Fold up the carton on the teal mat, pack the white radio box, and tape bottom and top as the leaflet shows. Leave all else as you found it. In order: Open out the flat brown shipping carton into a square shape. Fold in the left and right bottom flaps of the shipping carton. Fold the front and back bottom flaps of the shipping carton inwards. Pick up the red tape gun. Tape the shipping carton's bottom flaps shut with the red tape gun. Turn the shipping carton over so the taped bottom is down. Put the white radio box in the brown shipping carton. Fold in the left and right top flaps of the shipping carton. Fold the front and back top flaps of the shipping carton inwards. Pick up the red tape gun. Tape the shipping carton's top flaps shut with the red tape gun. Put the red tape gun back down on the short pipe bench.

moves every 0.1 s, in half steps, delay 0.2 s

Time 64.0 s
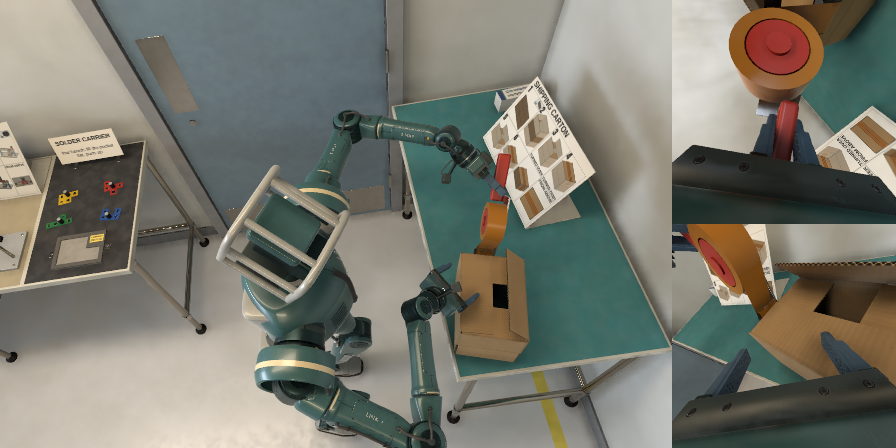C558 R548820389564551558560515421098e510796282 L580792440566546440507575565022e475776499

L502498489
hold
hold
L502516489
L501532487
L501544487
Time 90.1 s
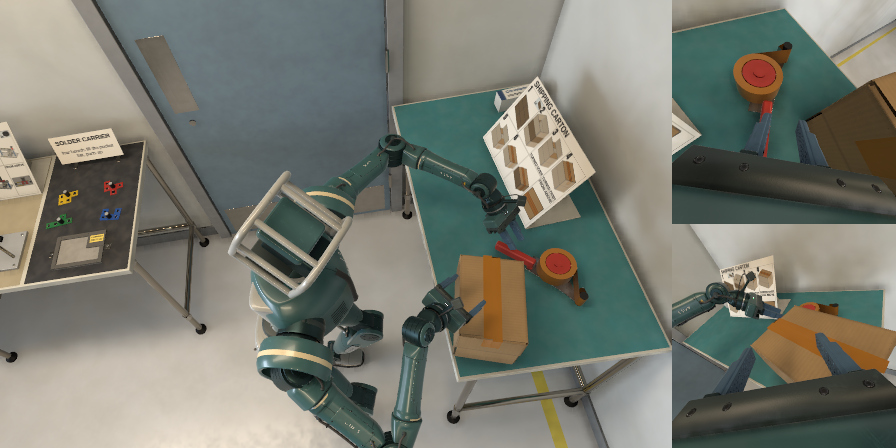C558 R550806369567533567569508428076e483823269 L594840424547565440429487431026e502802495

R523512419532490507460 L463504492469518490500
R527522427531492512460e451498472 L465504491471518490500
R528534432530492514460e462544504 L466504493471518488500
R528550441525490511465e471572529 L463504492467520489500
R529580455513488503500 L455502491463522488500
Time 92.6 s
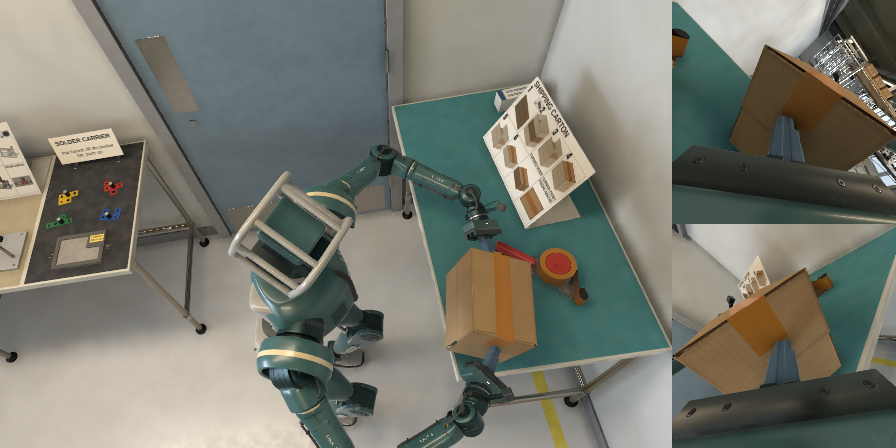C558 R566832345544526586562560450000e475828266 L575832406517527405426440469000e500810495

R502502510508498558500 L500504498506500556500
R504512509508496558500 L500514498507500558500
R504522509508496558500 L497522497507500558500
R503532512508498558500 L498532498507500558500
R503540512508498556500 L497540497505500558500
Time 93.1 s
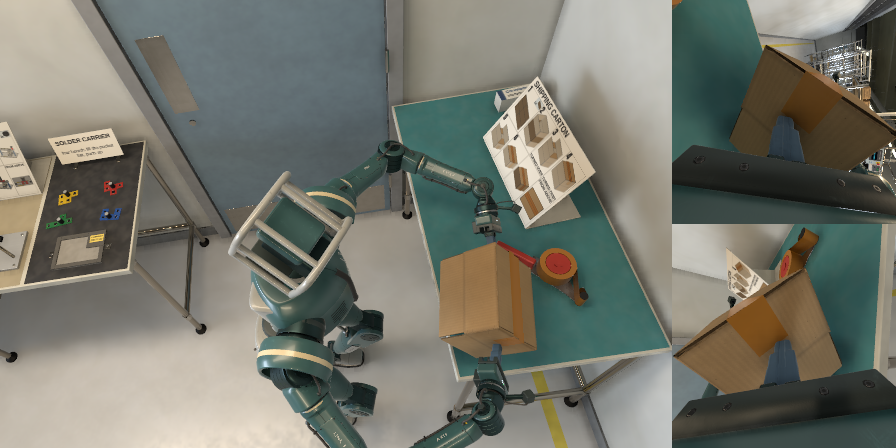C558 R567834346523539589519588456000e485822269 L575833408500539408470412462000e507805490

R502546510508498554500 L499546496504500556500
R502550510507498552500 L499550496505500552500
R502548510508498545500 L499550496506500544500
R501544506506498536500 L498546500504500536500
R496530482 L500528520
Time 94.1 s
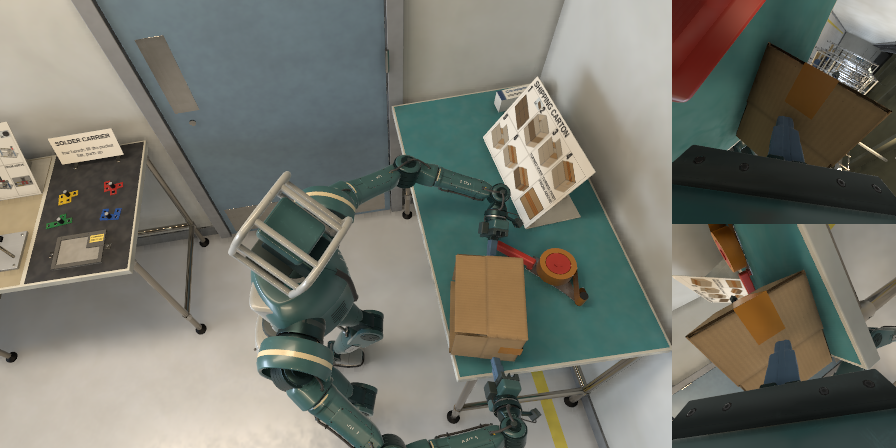C558 R567850341505540591482590461000e490823276 L576849415483540410509410458000e513810482

R503500495493500440500 L503500503495500440500
R503500497493502440500 L502500502493500440500
R502500500493502442500 L502500502493500440500
R502500500493500442500 L502498502493500440500
R502500500493500440500 L502498502493500440500
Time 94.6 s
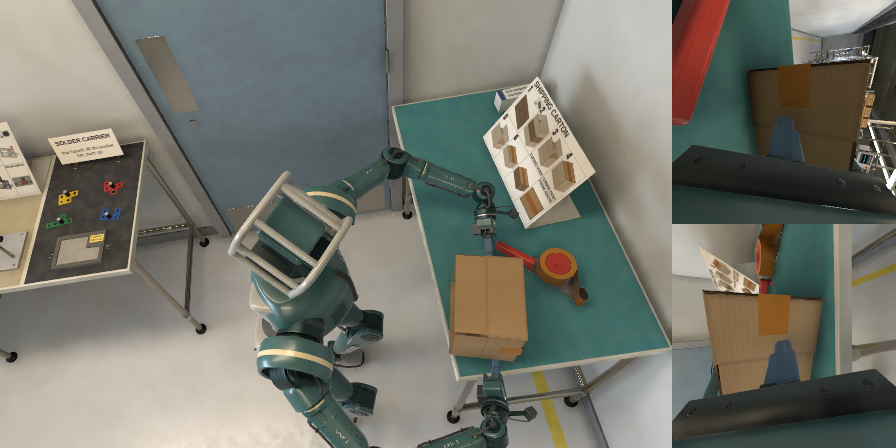C558 R567850340527537589531584455000e479829270 L576849415505537407460416464000e504812491

R502500500493500440500 L502498500493500442500
R502498500493500442500 L502498500493500442500
R502498500493500440500 L500498500493500440500
R500498500493500440500 L500500500493500440500
R500500498492500444500 L500500500494500444500
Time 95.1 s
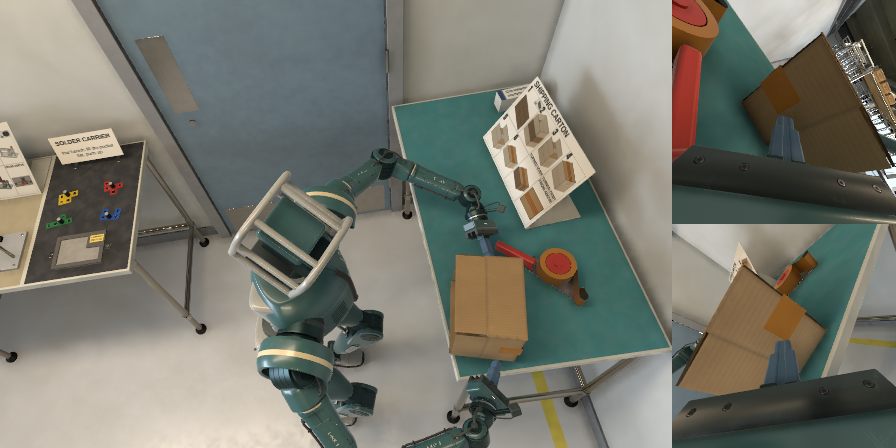C558 R568849340544523587569553451000e471838272 L577848416522523405421447469000e496819493

R500500500495500466500 L500500500497500466500
R500500500499500488500 L500500500499500488500
hold
L500500500500500500500
R501502504 L501500496
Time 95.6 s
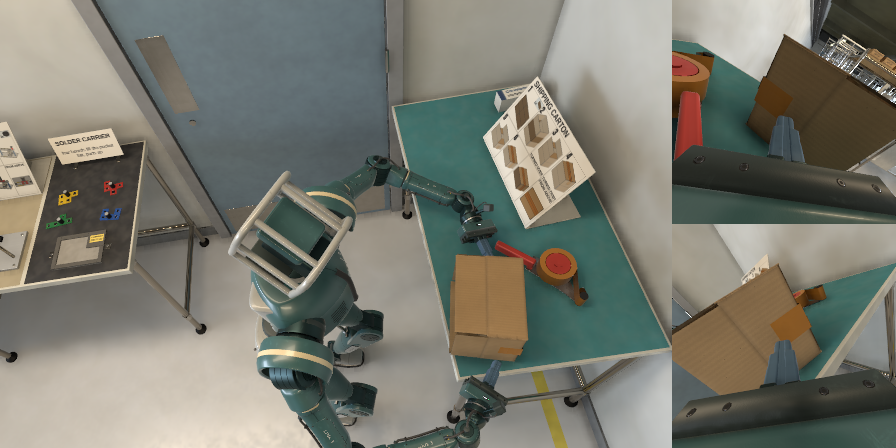C558 R568849340550511586582526449000e467843276 L577848416528512405408473470000e493824493

R507500523500502500500 L506500482500502500500
R513500540500504500500 L510500469
R511500543 L507500466500502500500
R507498531501500504500 L500498473501500504500
R501480516503500522500 L499482486503500524500
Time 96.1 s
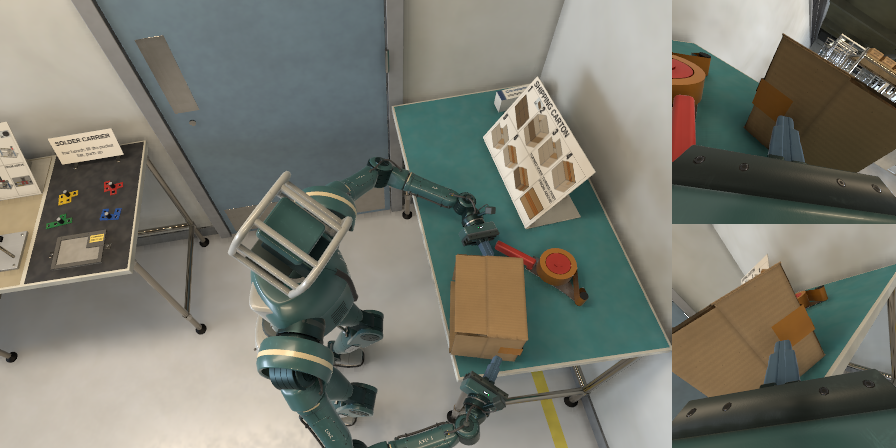C558 R570849346551511585581527448000e470844279 L578848411527512404408474471000e495825490

R499464506506500544500 L497466495506500544500
R497462505508498556500 L494462493506500554500
R495470505508498558500 L492470493504500556500
R495480505508498558500 L494480493505500558500
R495486505508498558500 L494488493507502558500e529464494
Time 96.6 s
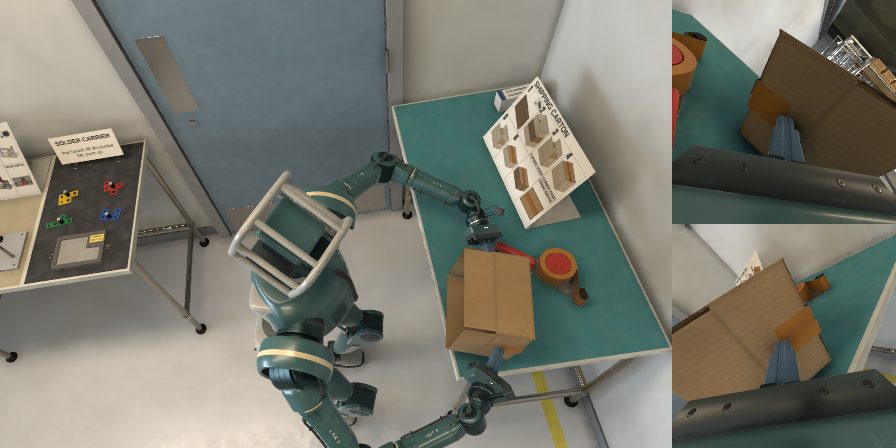C558 R570843348544525586566556450000e476833272 L578842409521525405424444468000e499815493

R495494505508498558500 L494496493507502558500e530468489
R495502505508498558500 L492502493507500558500
R495508505508498558500 L492508493507500558500
R495514505508498558500 L492514492506502556500
R497522505508498556500 L494524491506502556500
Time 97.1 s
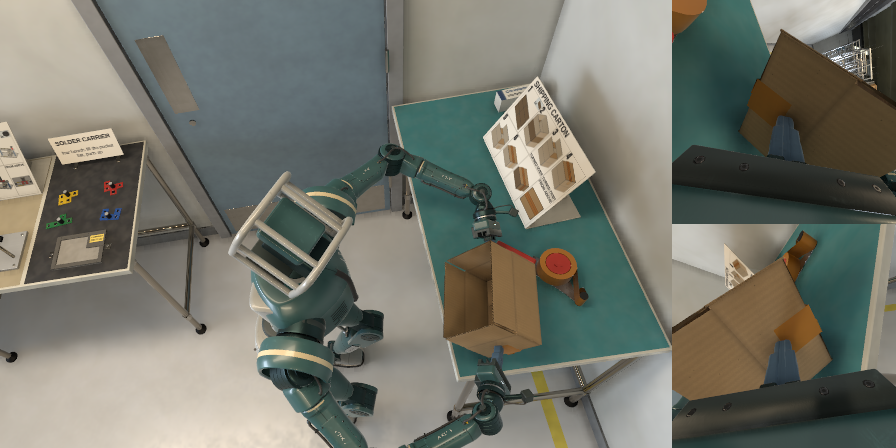C558 R569842348527538589529585455000e484825271 L577841409504538408461415463000e506808490

R497530505506500556500 L494530491506500556500
R495534507506500556500 L492536493506500554500
R495536507507498552500 L492538493503500553500
R495538507508498545500 L494540491504500546500
R497536503506500538500 L495536495504500538500
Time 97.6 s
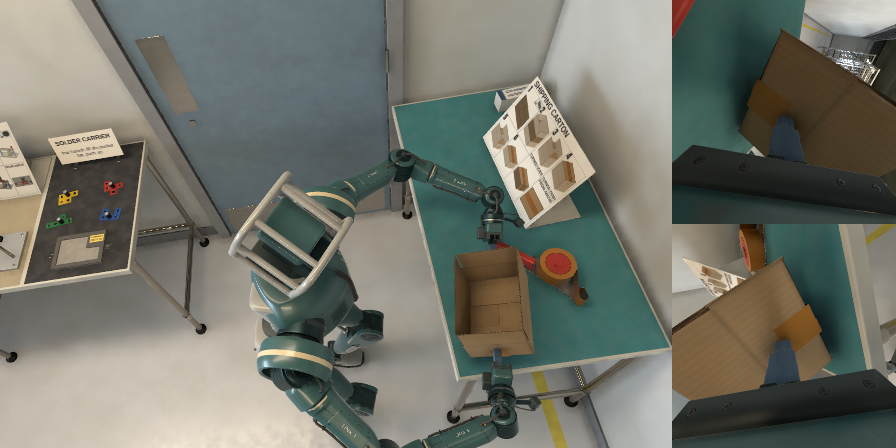C558 R568849347509541591488591460000e492823278 L576848409487541410501409458000e514809481

R494522481503500522500 L498522519501502522500
R493508460502498508500 L501512541500502508500
R496502464 L502504536500500502500
R499502484
hold
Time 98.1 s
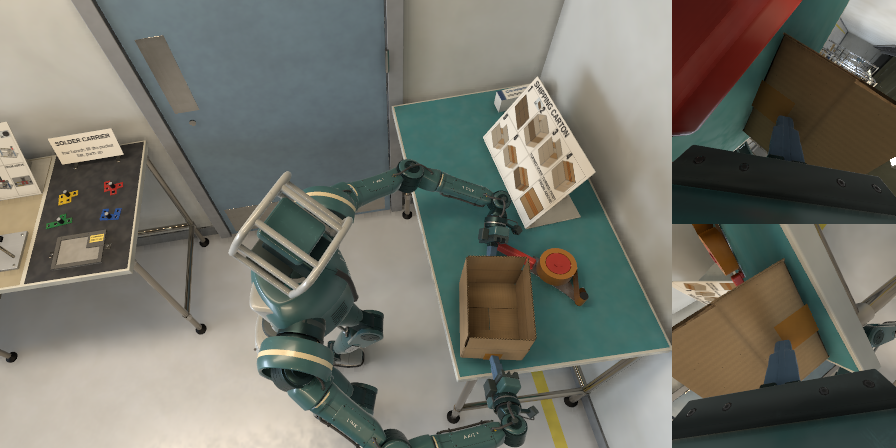C558 R567855342499539592469588463000e494823280 L575854414478539411521412457000e517811476

hold
R500452480486500481500 L517468513504514481500
R499406457471500461500 L535434527508526459500
R499380447463500453500 L539416528508532451500
R500384451463498453500 L534420523508532451500
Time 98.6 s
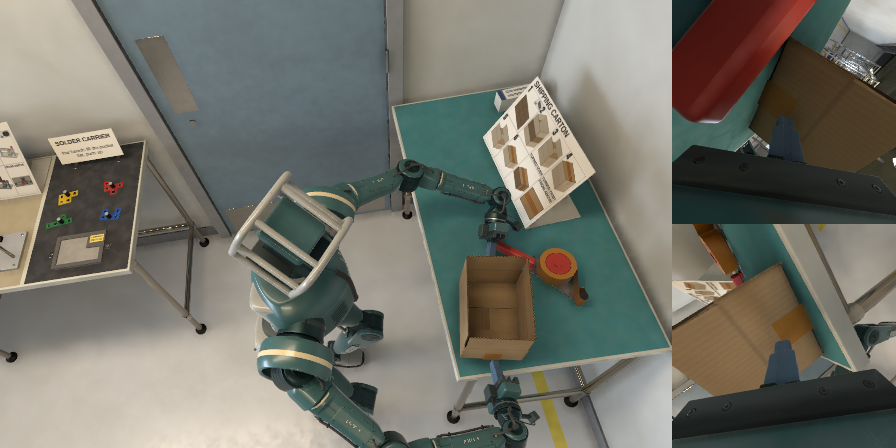C558 R567845337505548588481587454000e491818273 L579848417475544414505412453000e520807474

R504388464465494452500 L525422513510530451500
R507396478465488452500 L515422501512528450500
R513408503467480452500 L500422484512528450500
R517426529468474456500 L487424468512528450500e486450532
R523452558471466461500 L470426449512526450500
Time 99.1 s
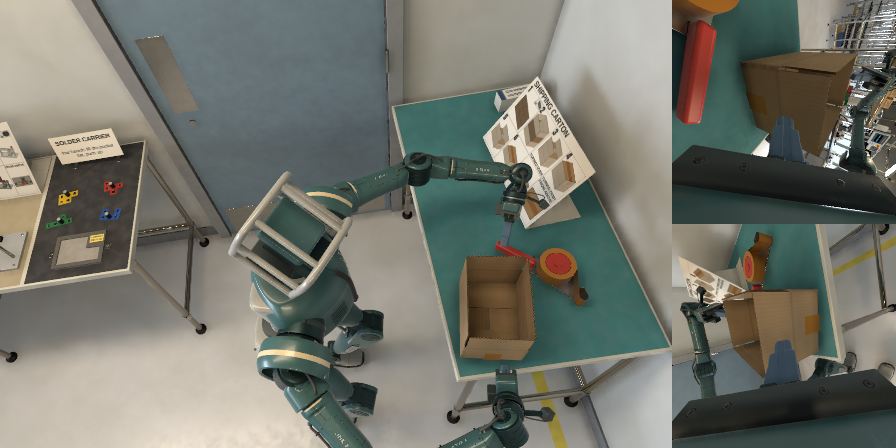C558 R569817329525567570522567429000e488801264 L584827419477563425453426452000e523794473

R526470580471460463500 L457430436511524448500
R530488600472456467500 L450438423511522448500
R533500612475454471500 L445450418511524448500
R533512614476452473500 L440474413512526450500
R534518609475454469500 L440500411512528452500
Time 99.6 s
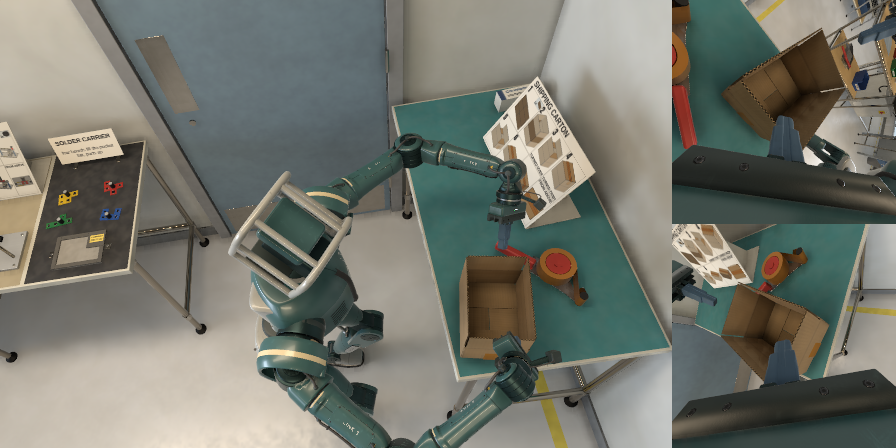C558 R575810348524575561561537430000e503794280 L575811404493576436419458459000e518784481

R536532599476458464500 L441528410511530455500
R537544584478464464500 L445544416508528459500e511502485
R525534550486478474500 L464536447503518475500
hold
L498502498500502500500
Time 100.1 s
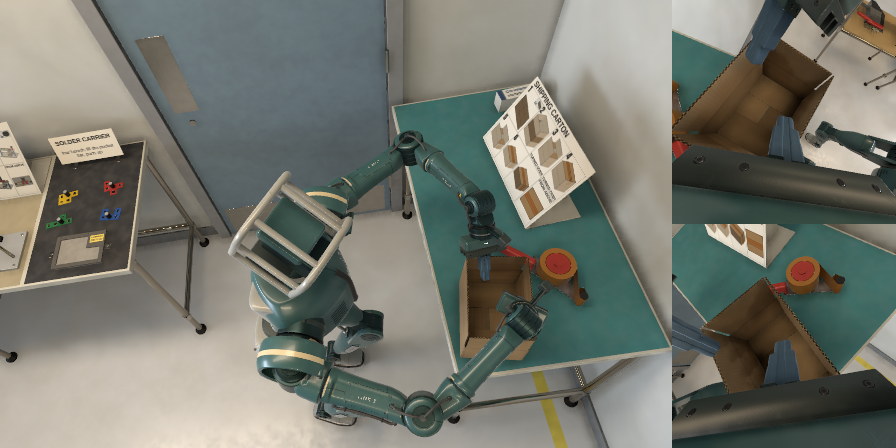C558 R584818375525581553590500457000e513791300 L559816381511581442402500481000e519783479

L500500502
hold
hold
hold
R507528503500498500500 L502526502500498500500
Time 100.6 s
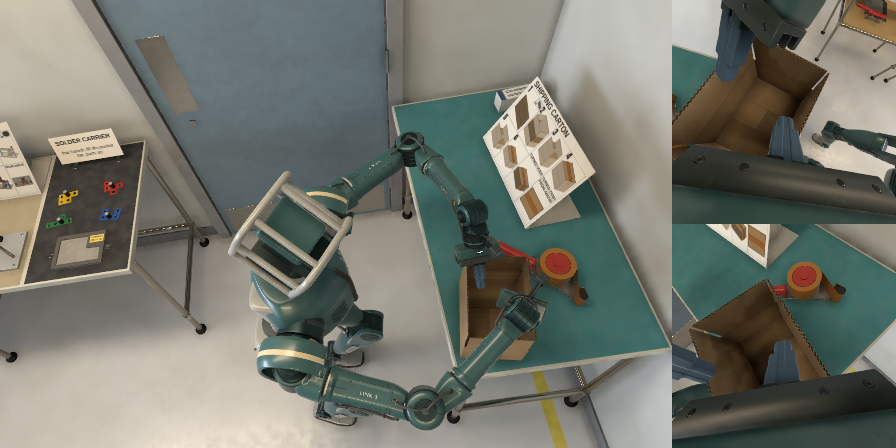C558 R585818374526581553590499457000e513792300 L559816381511581442402500482000e519783479

R511554504 L502554502
R509566504 L500566502
R510556500 L496556501
R518532498 L484530500
R531506499 L473504498
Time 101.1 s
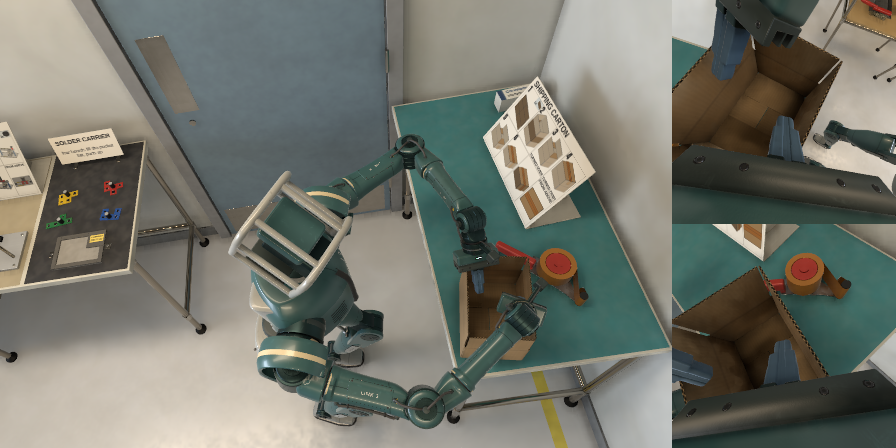C558 R587830375525581553591500458000e513797302 L558828381511581442402500481000e519788480

R537492500 L465492498
R537494502 L463496500
R541498501 L464502502
R535502501 L469504501
R505502497 L506498501
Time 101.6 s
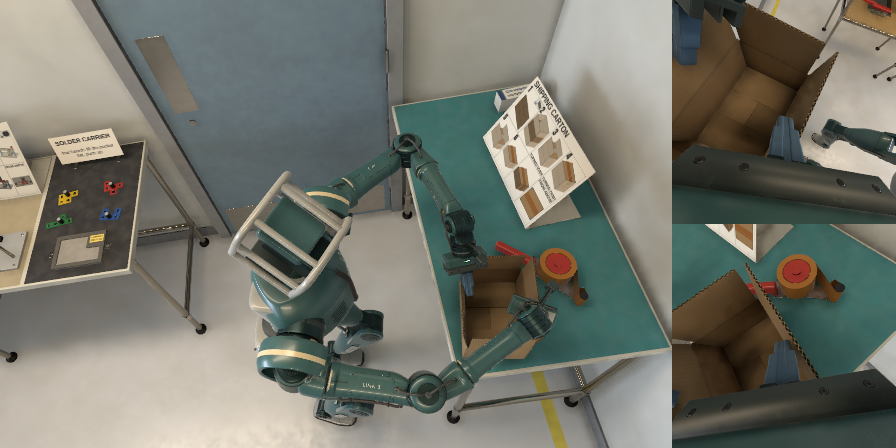C558 R596830376525581554591500458000e515795312 L550828381512581442402501481000e517788483

R472496496 L543482499e513490487
R460480494 L538438498500500502500e513470483
R465458498 L516402499e508458488
R477432499 L502422502
R490422500 L500470500
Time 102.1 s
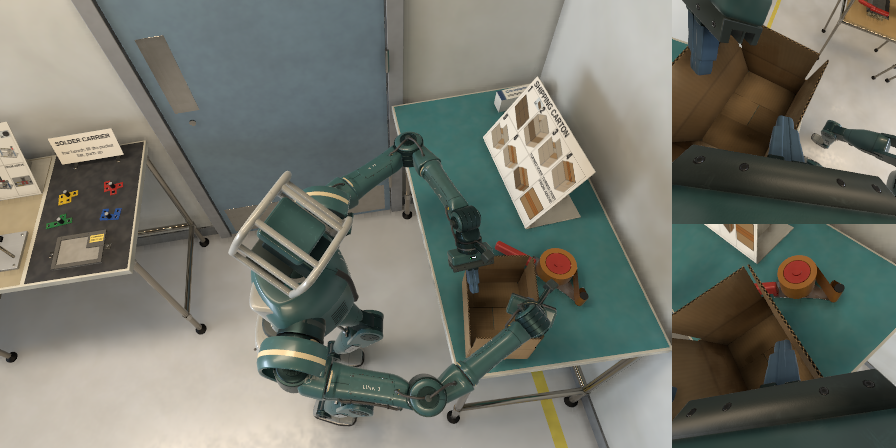C558 R590824375526581553591499458000e514794306 L556814381512581442402500481000e518783481

R498446500
R500482500
R500498500
hold
hold
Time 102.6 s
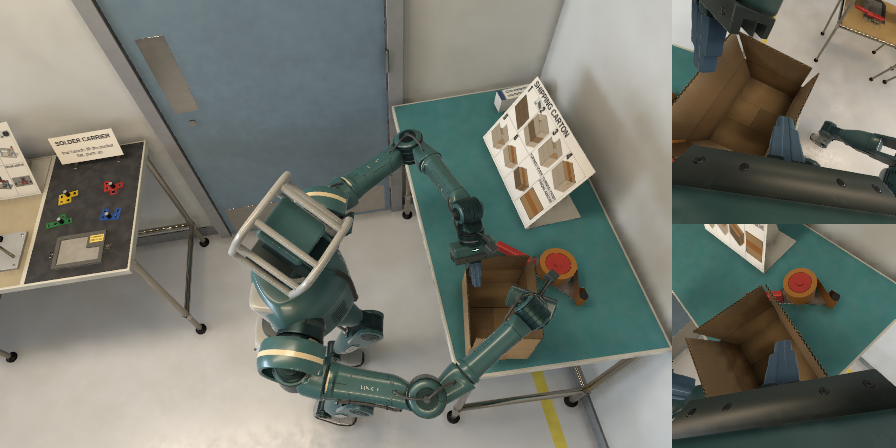C558 R590815375525581553591499458000e514789306 L556813381511581442402500481000e519782480

B500501499
B499504496
B497508492
B496512489
B496515486
B495518483
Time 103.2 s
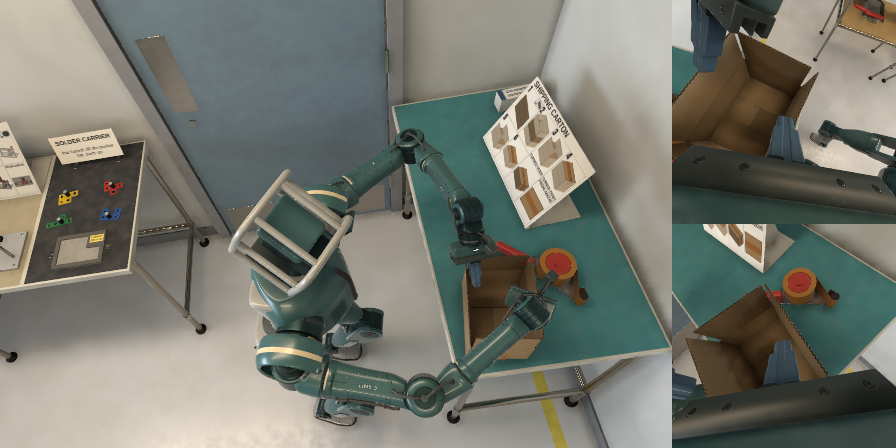C558 R589815375527581553590499456000e512789307 L555813382510581442402500483000e520782482

B494521480
B494524477
B493527475
B492529472
B492531470
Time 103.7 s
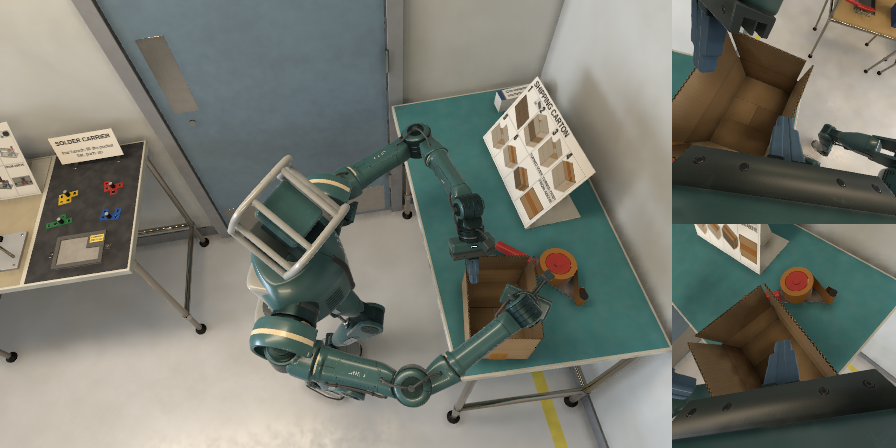C558 R587815375531581551586499449000e505789313 L554813384506581442400500490000e527782487

B491533468
B491535467
B490536465
B490538463
B490540463
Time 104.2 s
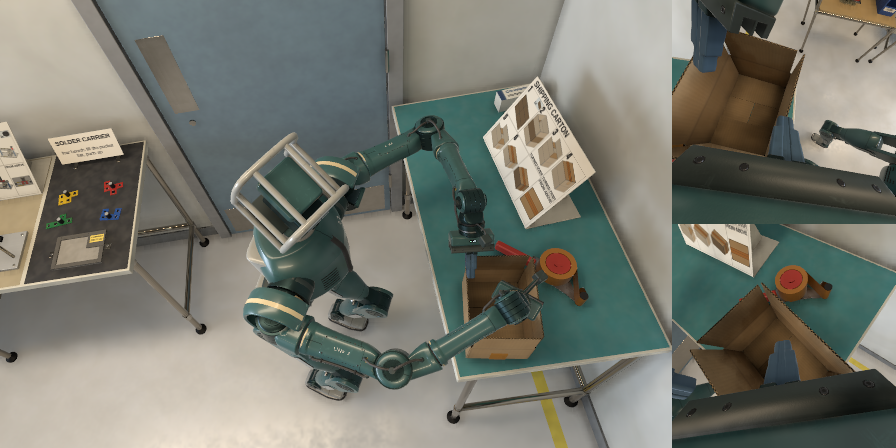C558 R584815375536581547579499439000e496789324 L552813389499581441400500502000e537782493

B490541462
B490540462
B489540461
B489541461
B490541461
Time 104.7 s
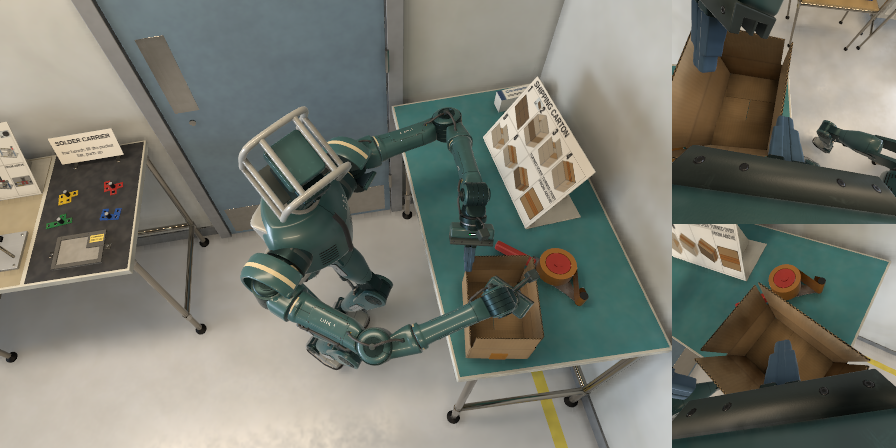C558 R580815376543581540569499428000e486789337 L551813394490581442402500518000e551782500

B490539463
B490538464
B490537465
B491536466
B491534467
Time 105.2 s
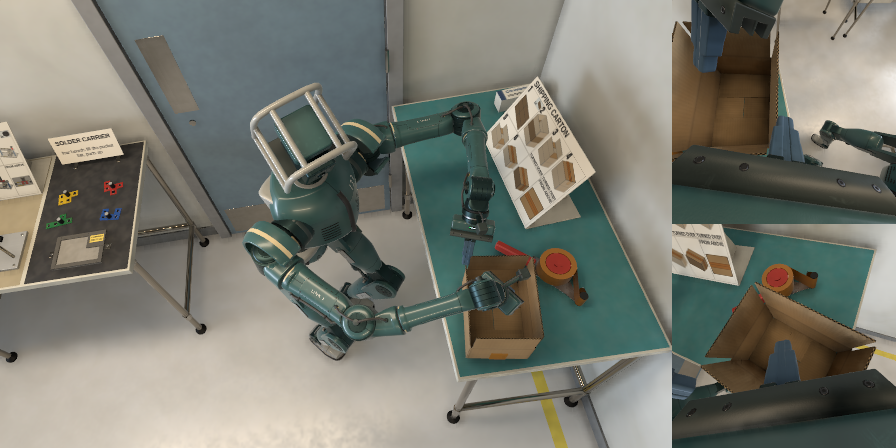C558 R577815378548581535559499420000e478789352 L550813399483581444404500530000e565782504

B492532469
B492529472
B493527475
B493525477
B494522479
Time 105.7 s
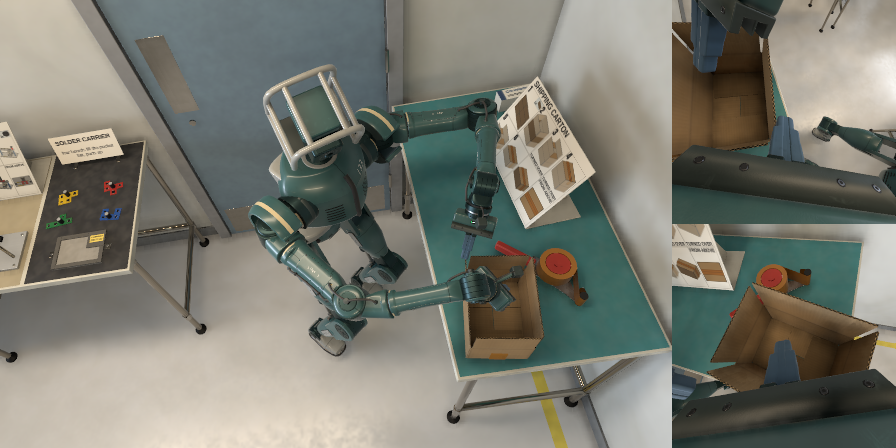C558 R574815379552581529550499413000e473789365 L551813404476581446409500541000e576782506

B495518482
B496515485
B496512488
B497509491
B498506495
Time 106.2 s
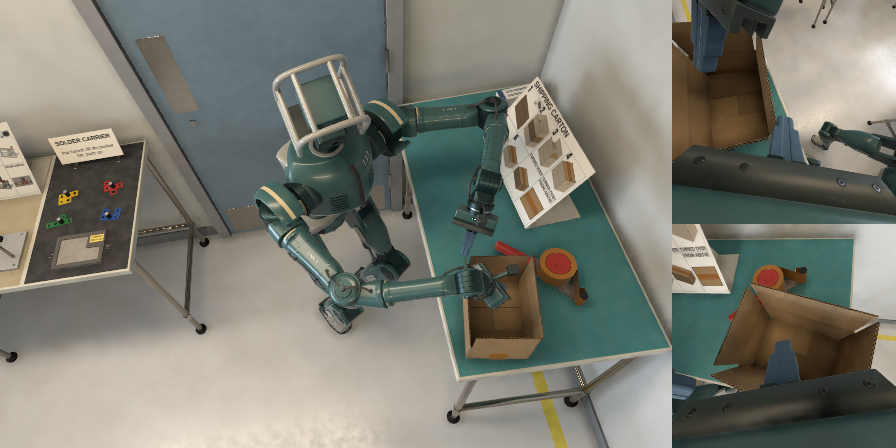C558 R573815380553581526544499410000e471789372 L551813406473581448411500546000e583782507

hold
hold
hold
hold
Le501522496
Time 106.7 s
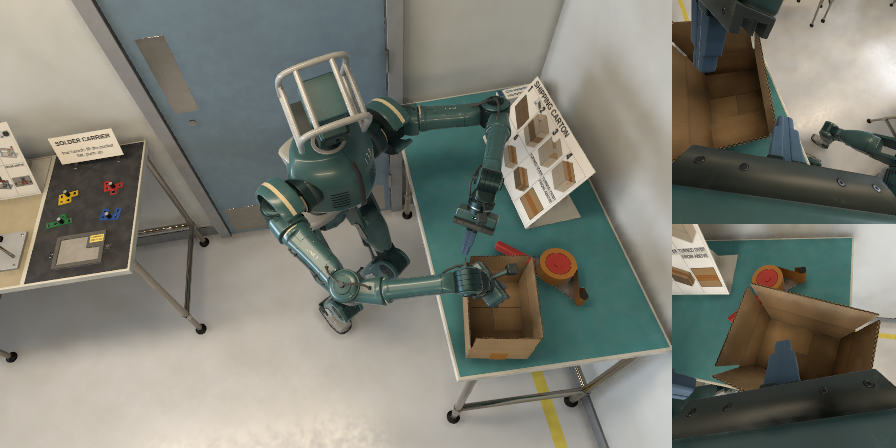C558 R573815380553581525544499410000e471789373 L551813406473581448411500546000e584782507

Le502544489
Re500498500 Le499554486
Le497558484
Le494558481
Le491558479
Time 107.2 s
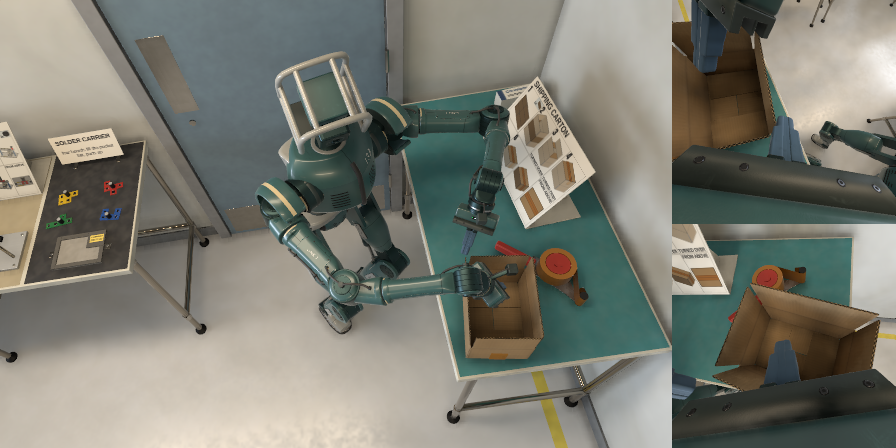C558 R573815380553581525544499410000e471788373 L551813406473581448411500547000e584792504

L500502500e491554477
Le486556474
Le484556473
Le479558468
L500502500e477554468
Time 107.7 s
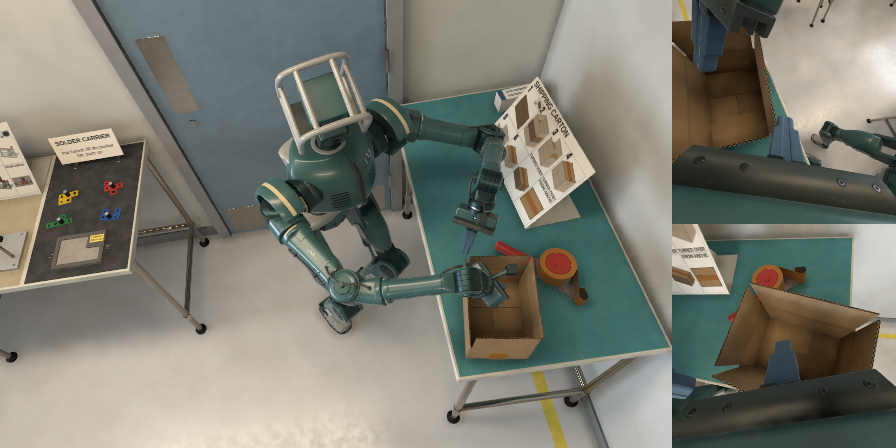C558 R573815380553581525544499410000e471789373 L551813407473581448411500547000e581807498

L500502500e486530481
hold
hold
hold
hold
L531488538491492504540
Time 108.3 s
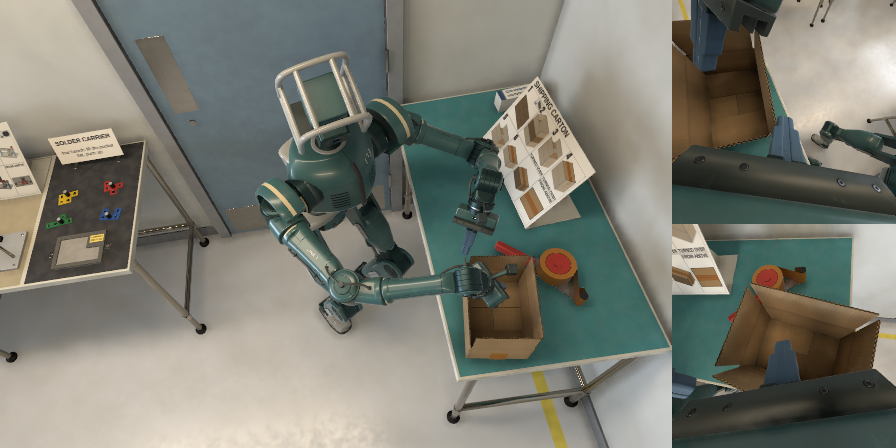C558 R573815380553581525544499410000e471789373 L551813407473581448412501547000e578814494

L564474576481484508540
L579468597478482511540
L576468596478482511540
L576470594477482509540e480500633
L576470596477482509540e469496630
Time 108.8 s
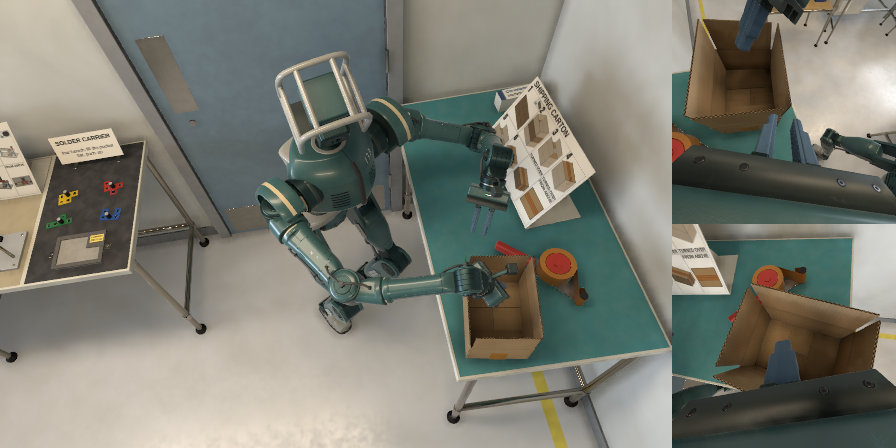C558 R573815380553581526544499410000e471789373 L565807424475570433406500535029e579815520

L576470596477482509540e461490623
L576468596477480509540e455496604
L576468594477482509534e454520569
L578468595478482511500e457542538
L578472595478482511500
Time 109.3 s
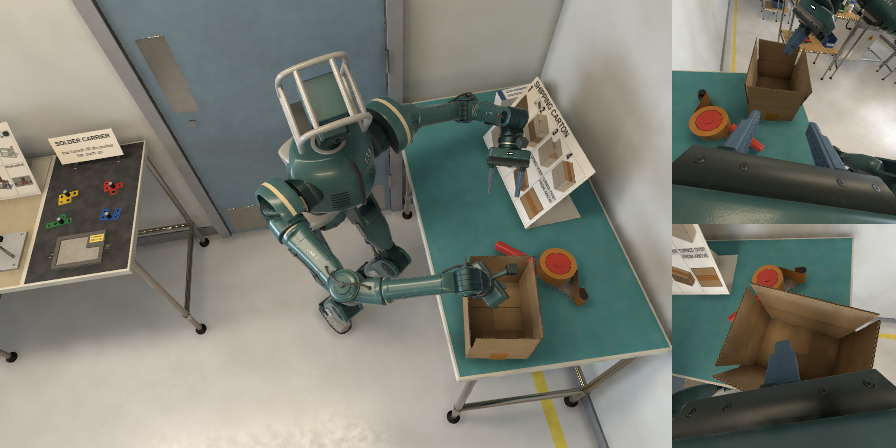C558 R573815380553581525544499410000e471789373 L586798449483552416402498519074e568816548

L578472595478480511500
L577472598478480511500
L575472600480480511500
L570476605485478514500
L563482611489474517500
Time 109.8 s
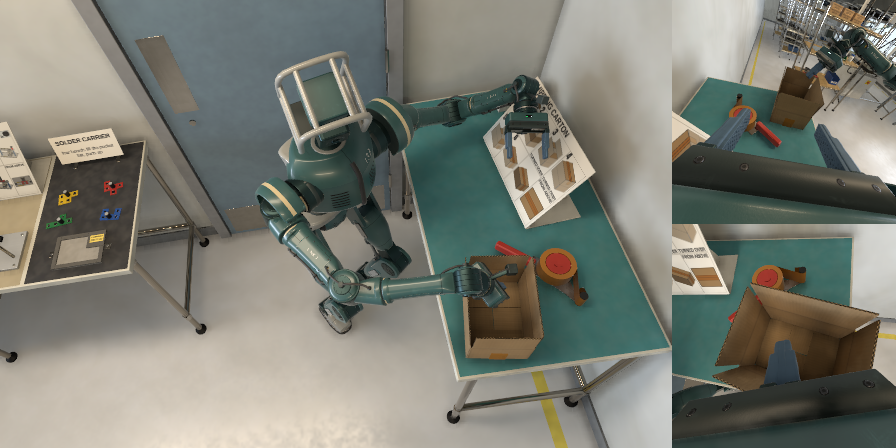C558 R573815380553581525544499410000e471789373 L606790475495533406400491502090e561825551

L552486616494470518500
L543490620500468520500
L533496624507464523500
L526502627512462526500
L515508632517460529500
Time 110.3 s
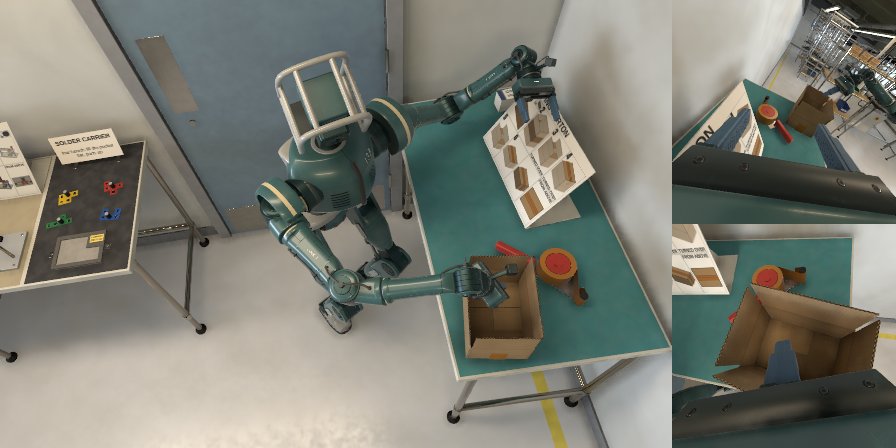C558 R573815380553581526544499410000e471789373 L620785509519532407408473472090e559823556

L507512634519460533500e476464548
L500514633524460534500e463450563
L498516633526458533500e460444562
L500522633526458533500e460446552
L503532635526456533500e466448542
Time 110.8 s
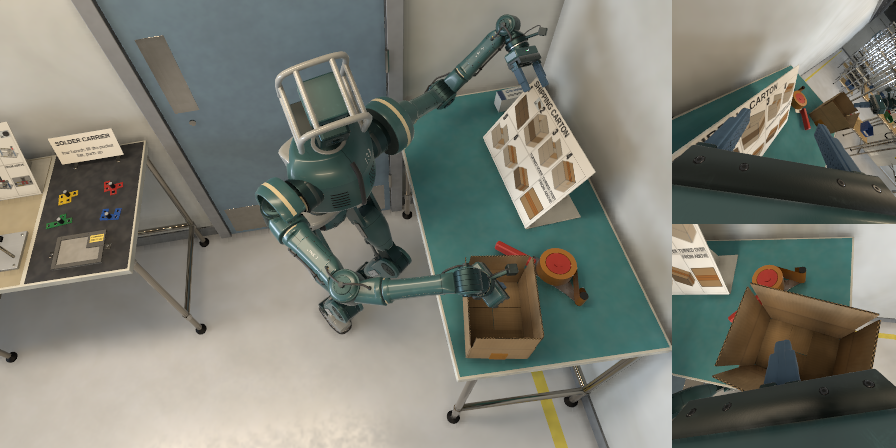C558 R573815380553581526544499410000e471789373 L621788544538556426434460436090e552813569

L506548630527456531500e475464528
L510564623529456530500
L517584613529456530500
L520598600529458529500
L523610585530460524500
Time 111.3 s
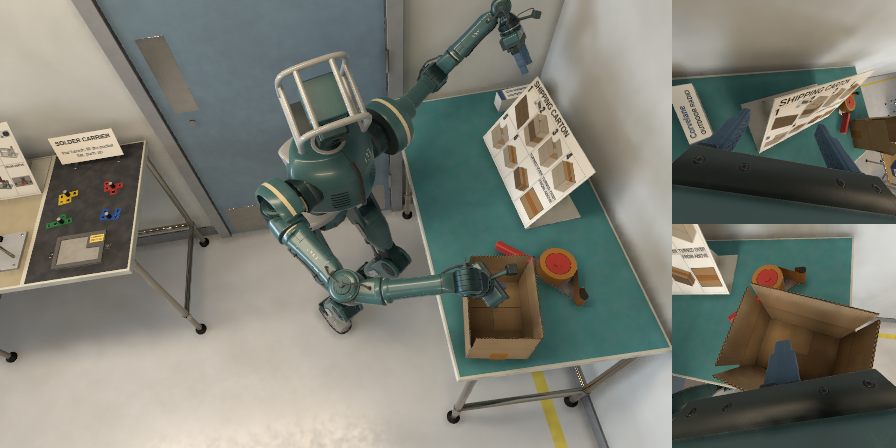C558 R573815380553581526544499410000e471789373 L625803575542581459475467409090e546804576

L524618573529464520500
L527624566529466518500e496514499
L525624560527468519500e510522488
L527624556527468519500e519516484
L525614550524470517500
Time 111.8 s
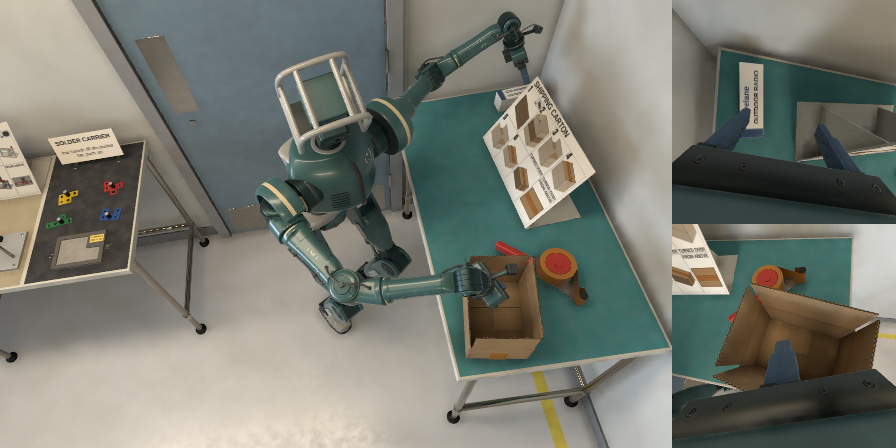C558 R573815380553581525544499410000e471789373 L632830590536593490505487401090e545806575

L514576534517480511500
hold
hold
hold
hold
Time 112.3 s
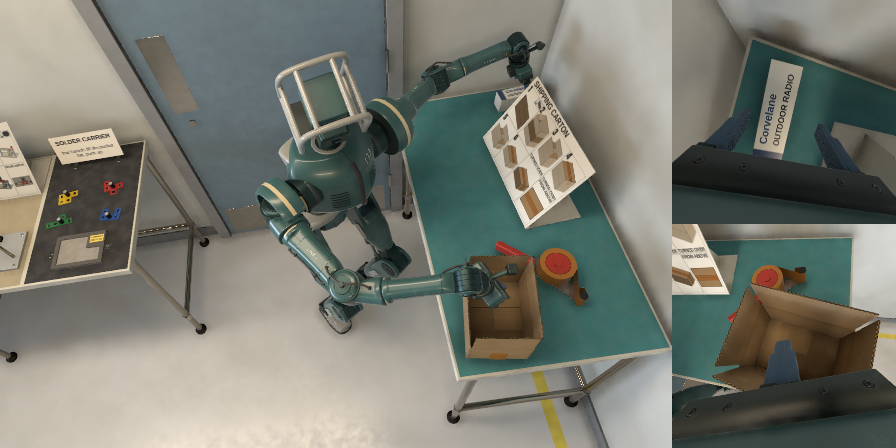C558 R573815380553581525544499410000e471789373 L636845597529596505519500402090e549806573

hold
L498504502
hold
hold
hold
